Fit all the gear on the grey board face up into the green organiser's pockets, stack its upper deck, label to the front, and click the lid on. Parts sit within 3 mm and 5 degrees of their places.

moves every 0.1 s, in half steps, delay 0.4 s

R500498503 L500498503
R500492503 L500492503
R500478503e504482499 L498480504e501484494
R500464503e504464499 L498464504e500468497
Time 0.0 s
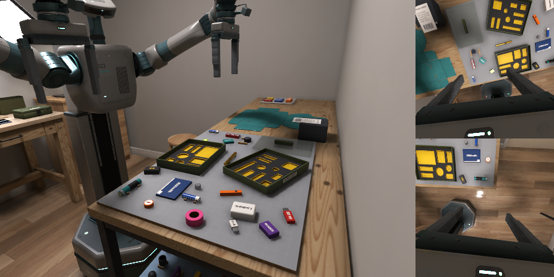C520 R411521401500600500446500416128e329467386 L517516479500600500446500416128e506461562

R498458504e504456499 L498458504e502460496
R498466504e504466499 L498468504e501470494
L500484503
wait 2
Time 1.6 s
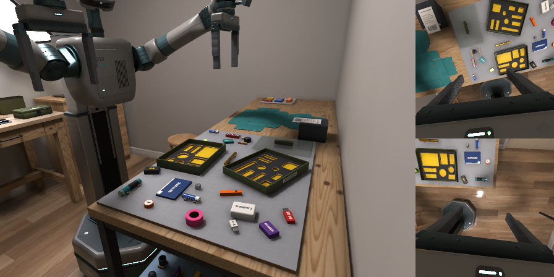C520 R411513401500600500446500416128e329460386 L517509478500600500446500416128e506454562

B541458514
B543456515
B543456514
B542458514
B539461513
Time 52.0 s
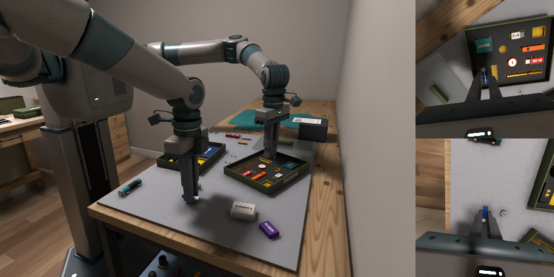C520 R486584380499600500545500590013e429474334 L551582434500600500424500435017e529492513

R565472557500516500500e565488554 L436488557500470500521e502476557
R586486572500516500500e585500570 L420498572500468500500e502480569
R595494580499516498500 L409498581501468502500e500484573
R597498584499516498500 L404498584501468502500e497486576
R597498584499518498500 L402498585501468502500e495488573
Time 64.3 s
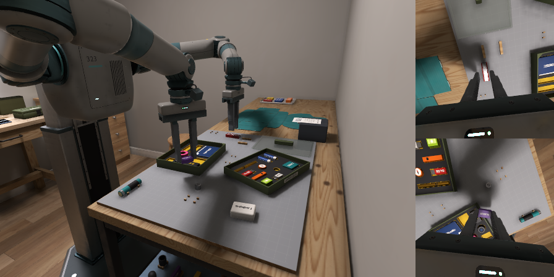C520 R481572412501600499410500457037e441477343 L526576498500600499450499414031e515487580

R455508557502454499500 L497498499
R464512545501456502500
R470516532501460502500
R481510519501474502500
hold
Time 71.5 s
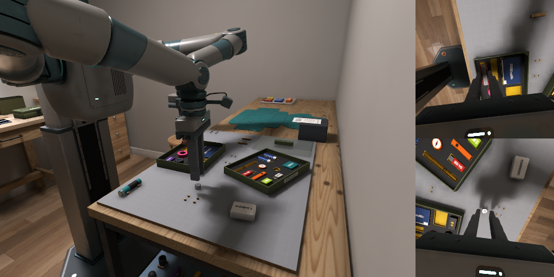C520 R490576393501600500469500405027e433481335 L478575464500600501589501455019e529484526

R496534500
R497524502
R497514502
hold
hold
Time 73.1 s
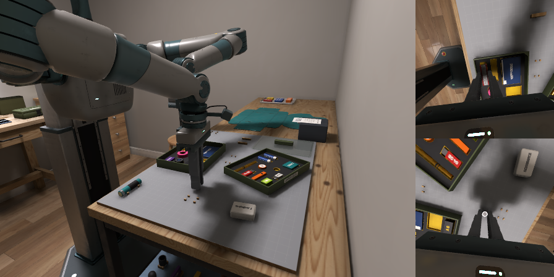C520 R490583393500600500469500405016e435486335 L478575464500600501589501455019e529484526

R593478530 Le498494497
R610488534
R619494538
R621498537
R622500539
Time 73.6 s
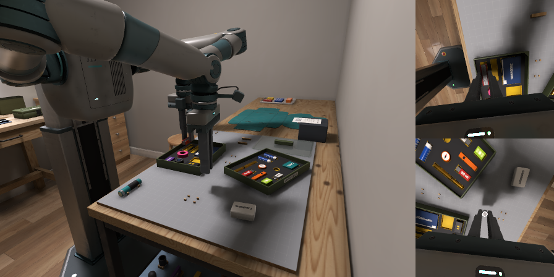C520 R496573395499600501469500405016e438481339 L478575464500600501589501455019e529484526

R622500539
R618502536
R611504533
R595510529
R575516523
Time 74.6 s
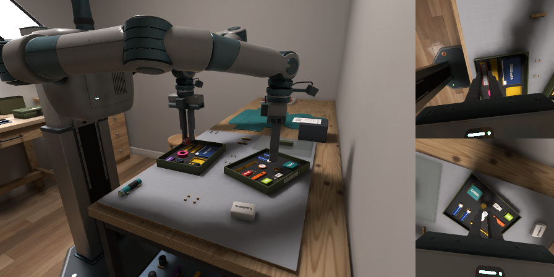C520 R547573411498600501469500405016e469492380 L478575464500600501589501455019e529483526

hold
hold
hold
R495496499
hold
hold
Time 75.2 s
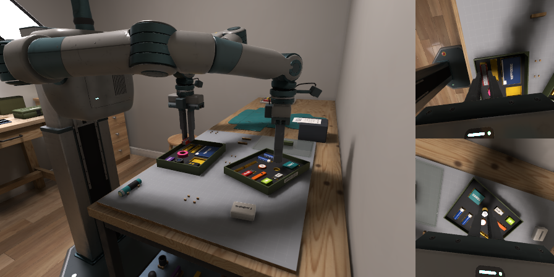C520 R550575412500600500469500405016e470493385 L478575464500600501589501455019e529483526

hold
R496514500 L496514498499500498500
R496528500 L496528498
R496536500 L496536498
R497532499499500498500 L496532498
R496524500 L497522499
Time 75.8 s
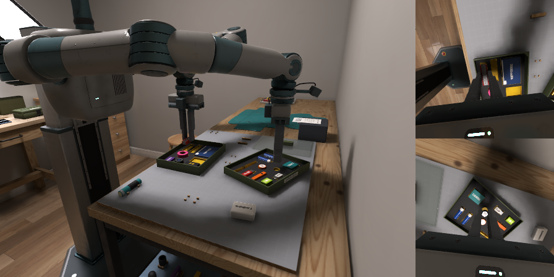C520 R550575412500600500469500405016e470493384 L478575464500600501589500455019e529483526

R495514499 L496514500
hold
R497500499502500499510 L497502499500498500510
R497500499502500499504 L497500499500498500504
hold
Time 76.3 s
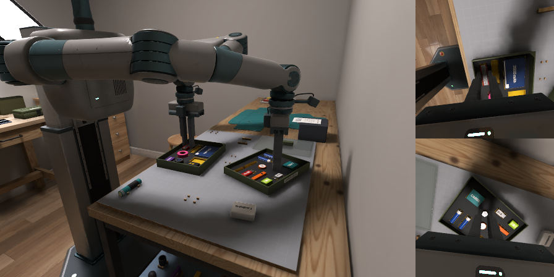C520 R550582412500600500469500405016e471497384 L478581463500600500589500455019e530488524

hold
R497494499 L497496499
R497474499 L497476499
R495454499500502500500 L496454498
R486446488500508500500 L493446492e495456499
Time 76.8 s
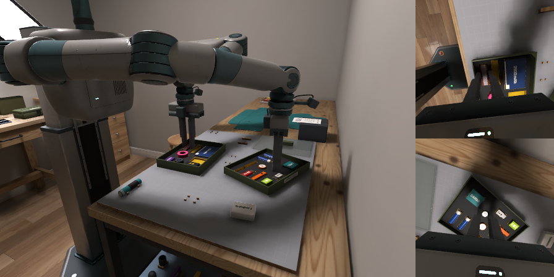C520 R550582412500600500469500405020e470498384 L478583463500600500590500456023e530490525

R472454477500516500500 L487456482
R453468454500524500500 L479474466
R436480433500530500500e459468417 L472488449500500500505
R420488415500532500500 L466496436
R409488408501532502500 L460498431
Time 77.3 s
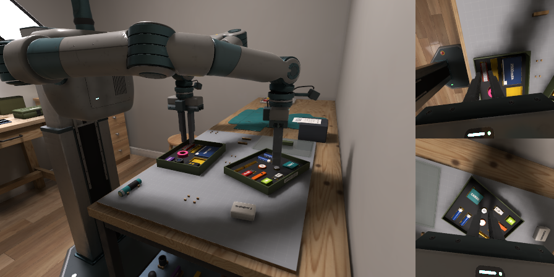C520 R549577411500600500468500405020e470494382 L478576463500600500590500456023e529485525

R405486405501532502500 L458498427e482498408
R404488404501532502500 L458498427
R407488404501532502500 L458498427
R407488404501534502500e413484415 L459498429
R407488404501534502500e410482421 L459500429
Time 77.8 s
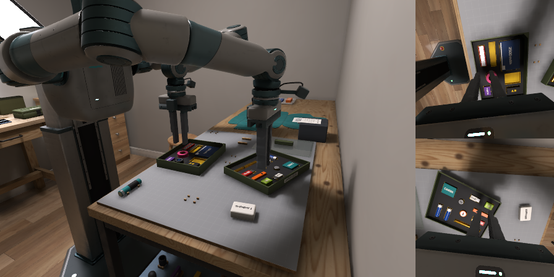C520 R536572396501600499448500415020e459486362 L472573452500600500590500456028e528482510

R407488404501532502500e410484428 L461500428
R407488404501532502500 L459500429
R407486404499532503500 L459498429
R405488405499532503500 L459498429
R408486406500532500500 L462498429
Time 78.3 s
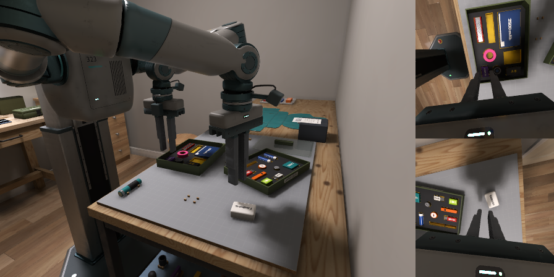C520 R515569373501600500427501431020e439481340 L463573435500600500590500456028e522482490

R408488406500532500500e400498455 L462498429
R408488406499532503500e402500461 L460498431
R409488408499532503500e403500467 L460498431
R409488408499532503500e401504471 L461500432
R414488412500534500500 L464504433
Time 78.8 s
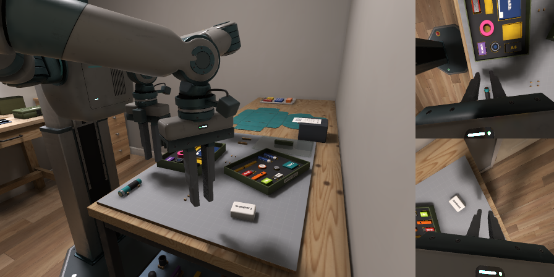C520 R492567348501600500411501454020e415479325 L454573416500600501590500456028e514484473

R420488418500532500500 L465508439
R435490434498530501500 L471512452
R450492453498528501500 L479514466
R474494476498520501500 L490510483
L496504493
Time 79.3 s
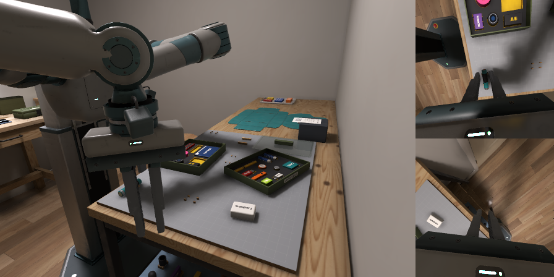C520 R474565329501600500403501476020e391479316 L446574401500600501590500456028e505486459

hold
hold
hold
hold
hold
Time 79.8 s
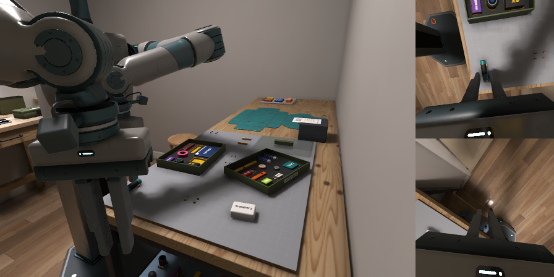C520 R464564318501600500400501494020e380481314 L442576393500600500590500456028e499489452

hold
R500496504
hold
R500496504
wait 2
L499514505500502500500
L498528508
L498536508500502500500
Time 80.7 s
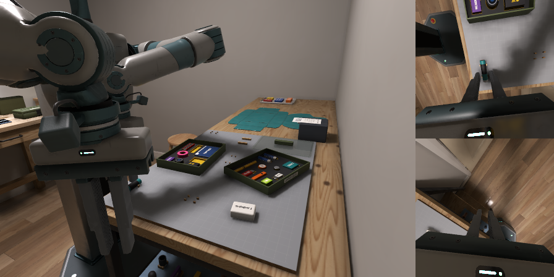C520 R465563318500600500400500494020e380481314 L442576393500600500590500456028e499489452

L500532507
L500522504
L499512503
hold
hold
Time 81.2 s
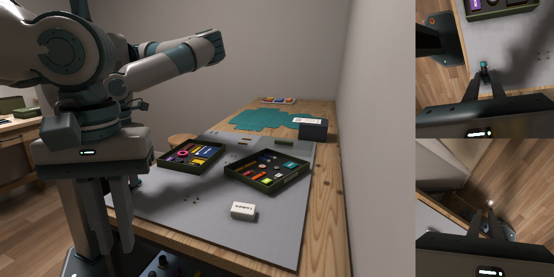C520 R465563318501600500400500494020e380481314 L442581394500600500589500455028e499491452

hold
L499498503500500500472
hold
hold
hold
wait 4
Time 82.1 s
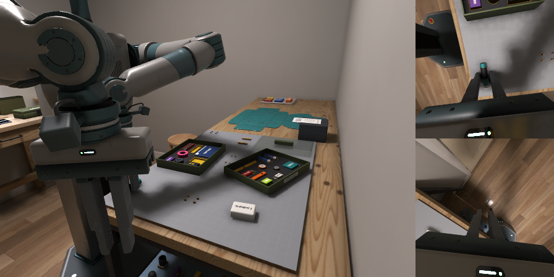C520 R465563318501600500400500494020e380481314 L442584394500600500589500455028e499493452

L499486503
L499464503
R504498507500494500530 L502446508
R511500514500484500500 L509440518
R528502527500472500500 L523448538e523460530
R545504540500462500500 L537464557
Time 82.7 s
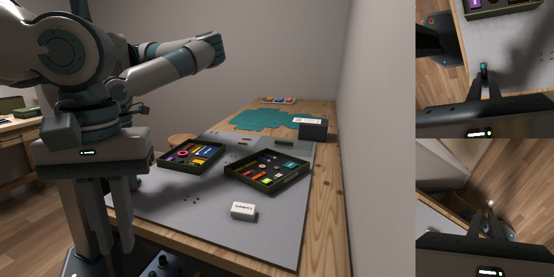C520 R465563318500600500400500494020e380481314 L442583394500600500589500455016e499493452

R561506554500458500500e574490514 L551478577
R572508564500456500500 L559490590
R576510568500456500500 L565494596
R577512570500456500500 L564498599
R579514569500458500500 L563498597
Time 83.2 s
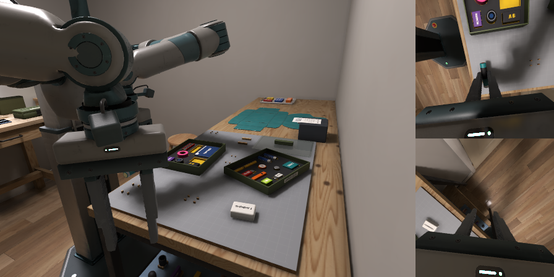C520 R470564323500600500403500476050e386481315 L446572401500600500589499455016e504485458

R579514569499458498500 L563498597
R577516570499456498500 L565498599e548496611
R577516570499456498500 L565500599e544494616
R576518568500456500500 L565500599e536494618
R578520567500458500500 L565500599e531496624
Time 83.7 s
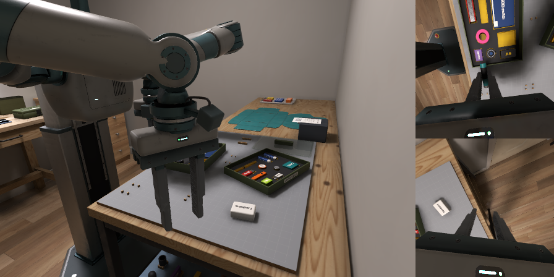C520 R488568338499600500417500444050e405480320 L461571423500600499589500455016e517483479

R575522567502456499500 L562502595
R571520563501456497500e579520550 L559504590
R559518555499458498500 L551508577
R546514542499460498500 L539514561
R528510527499468498500 L525512541
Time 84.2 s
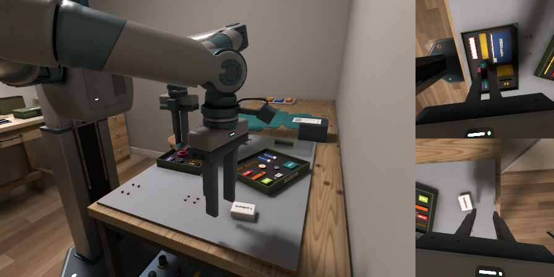C520 R506572354499600500441499419050e425483329 L476572445500600500589500455016e527481506

R513506513
L503502505
L498500501
hold
hold
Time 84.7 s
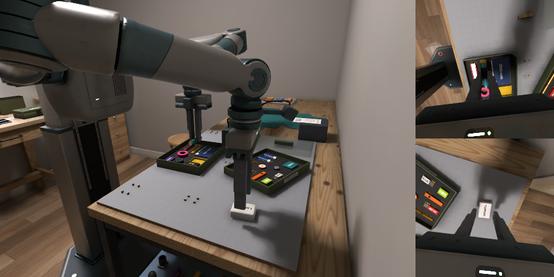C520 R517576364499600500468500405050e439487339 L486574460500600500589500455016e529484528

hold
hold
R497496499
hold
R497498499
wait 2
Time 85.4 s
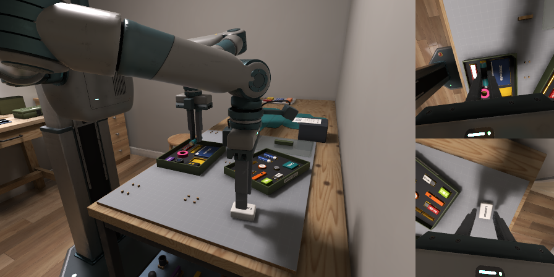C520 R518577364500600500469500405050e439487339 L486575460500600500589500455016e529484529

L497514499
R498500501 L496528500
R499512498500498500500 L496536500
R498526497 L497534499
R496532498 L498524501
R497530499 L498516501
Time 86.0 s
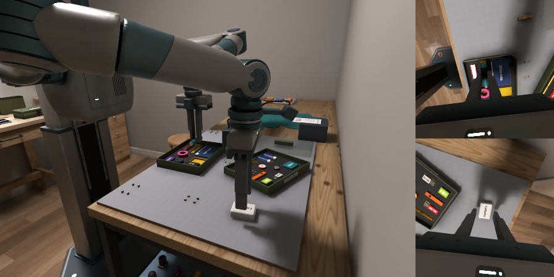C520 R517576364500600500469500405050e439487339 L486575460500600500589500455016e529484529

R498520501
R498512501 L498502501
hold
hold
hold
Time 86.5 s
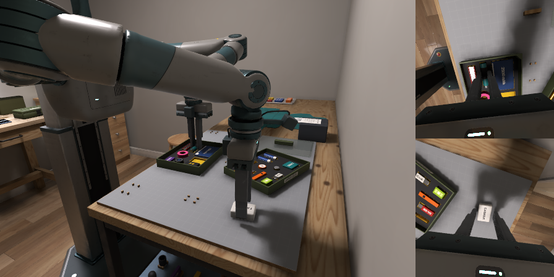C520 R517582363500600500469500405050e439490339 L486582460500600500589500455016e530490527

R498498501502500499460 L498500501500498500510
R498498501502500499460 L498500501500498500504
R498498501500500500460
R498498501500500500490
R498486501500500500490 L498486501e500488504
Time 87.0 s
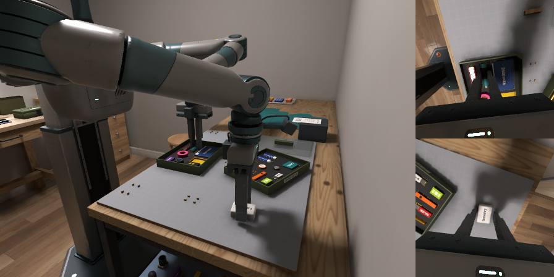C520 R517584363500600500470500405050e439491339 L486582460500600500589500455016e530490527

R498464501500500500490 L498464501e498470504
R498448501 L503450498500496500500e497460511
R497448502 L515450493500486500500
R494456509 L538464486500474500500
R491462520500502500500 L564480475500464500500
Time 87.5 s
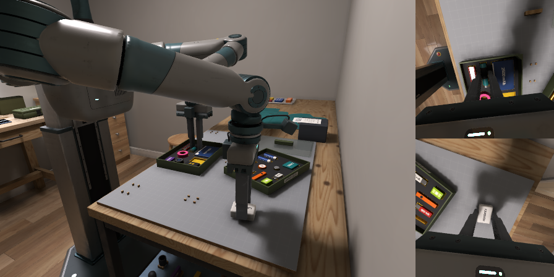C520 R517583363500600501470500405039e439491339 L486582460500600500590500456020e530490527

R484470543500504500500 L586494469500458500495
R471482569501506502500e507478508 L601498462500458500500e500504504
R462492591501506502500 L609498460500458500500e502504499
R455494607501506502500 L612498458499458498500e501502486
R451498616500506500500 L612500458499458498500
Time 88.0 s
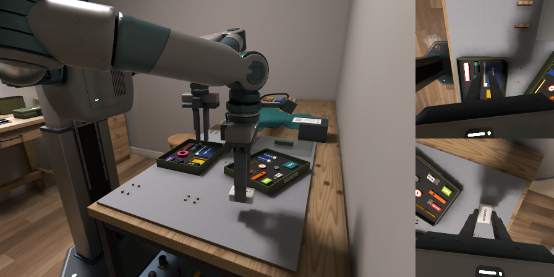C520 R517572365500600500469500405039e438486338 L494573456500600500596500472020e529483530

R450498619500506500500 L611498456499458498500
R449498617501506502500 L612498458499456498500
R450496619501506502500 L612498458501456497500
R449498617501506502500e538488540 L612500458501458497500
R450498619501506502500e542488547 L613500455498458497500
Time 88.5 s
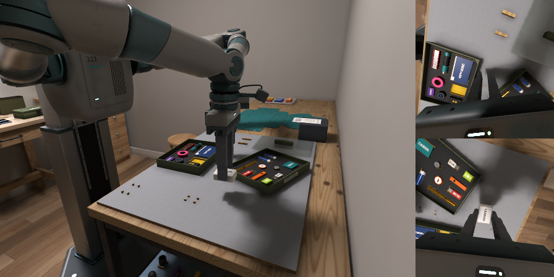C520 R508571387500600500464500407039e439481340 L519573447499600500600501505015e529484529

R450502614503506501500e542490550 L610502457498458497500
R454504610502506499500e543496551 L603506458500458496500
R461508594500506500500 L589508465501460497500
R469512572501506502500 L567512471501460497500
R477514547 L543512483500468496500
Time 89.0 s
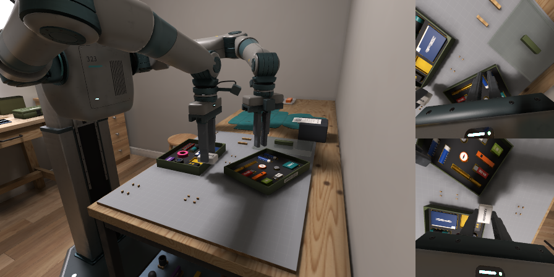C520 R497571411500600500460500408039e447477349 L543573439499600500594501535015e529487521

R487508524 L520508490
hold
R497498502 L499498498499500498500
hold
hold
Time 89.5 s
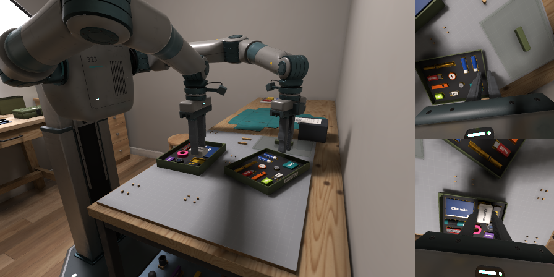C520 R489574431499600500456500410039e455477359 L563576432499600500577501564015e528492508

hold
R500514500499502498500
R500530500498502497500
R499538503
R500534500
R500524500
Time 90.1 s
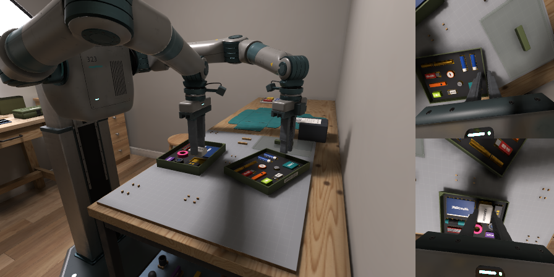C520 R489574432499600500456500410039e455477360 L563576431500600500577500564015e528492508

R498516501
hold
R497502499500500500510
R499500498500500500504
R499496498
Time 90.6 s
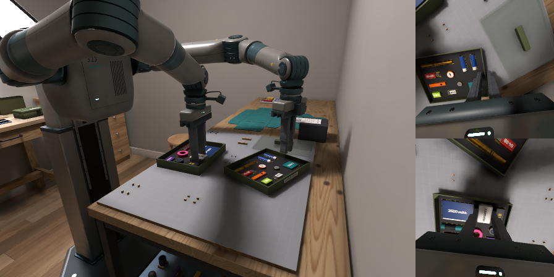C520 R489581432500600500455500411039e457482360 L563576431500600500577500564015e528492508

R497476499
R499454498
R506448491502506499500
R516458481502512499500e486476488
R533476459500518500500e485488483
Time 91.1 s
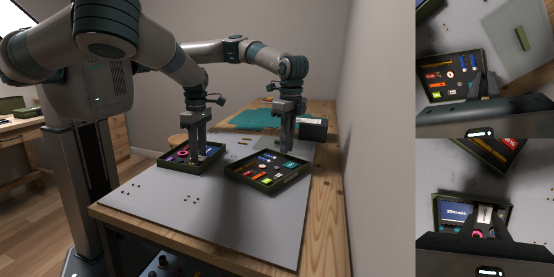C520 R489582432500600500455500411043e457483360 L563576431500600500577500564015e528492508

R553490440500520500473e486500481
R567496425500522500500
R573498416500524500500
R575498412499524498500
R577500411499524498500
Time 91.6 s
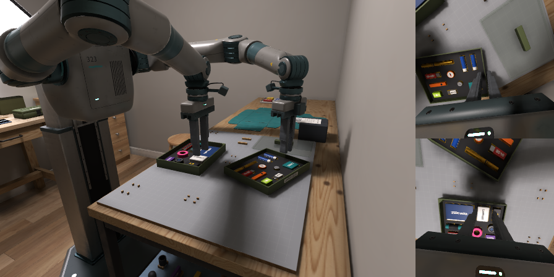C520 R492573429501600500450500414043e454477358 L563576431500600500577500564015e528492508

R575502415499522498500
R568506424499522498500
R556510438499522498500
R542512454499520498500
R522508475499512498500
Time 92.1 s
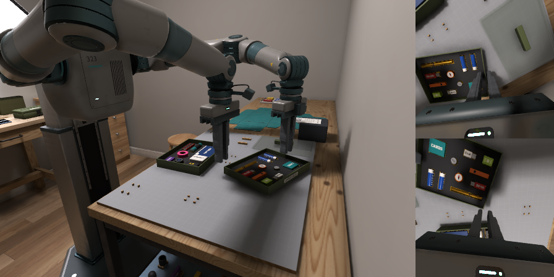C520 R510573410500600500435500424016e451480353 L563576431500600500577500564015e528492508

R507504489499506498500
Re503496505
hold
hold
hold
